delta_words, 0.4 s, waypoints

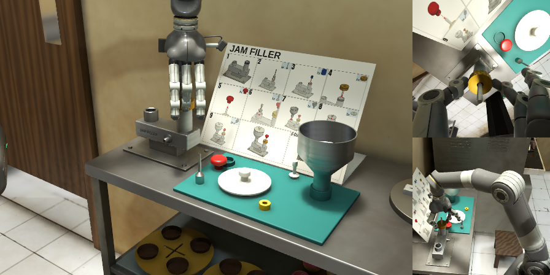R -59 392 1103, -4 100 -2, 13 -2 -99, 47, tips 0 -38 176, 30 94 177, 0 32 177, -30 95 176. Base. Camera 562, 0 41 91, 100 1 0

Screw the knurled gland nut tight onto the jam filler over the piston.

R near 4 cw 44 close 15t500518495i500500500m500479494r500500500 B500500500
